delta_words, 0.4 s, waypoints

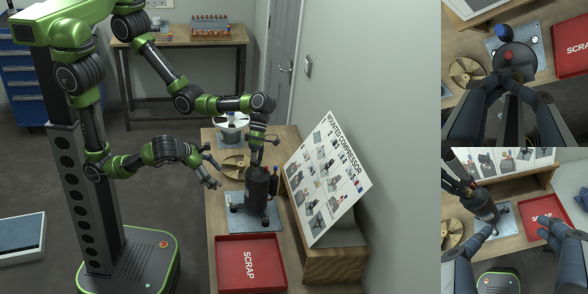R -7 916 1091, 71 70 -7, -9 0 -100, 75, tips 0 -47 145, 12 46 147, -12 46 147. L 138 952 1209, 2 100 3, -33 3 -94, 0, tips 0 -10 138, 12 -11 147, -12 -10 147. Base. Camera 2017, 0 59 81, 100 -1 0

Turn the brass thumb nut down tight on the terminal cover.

R near 1 tipaway 0 open 1t500501500i500500500m500500500 L down 3 near 4 tipnear 1 cw 2t500499499i500516493m500514494 B500500500
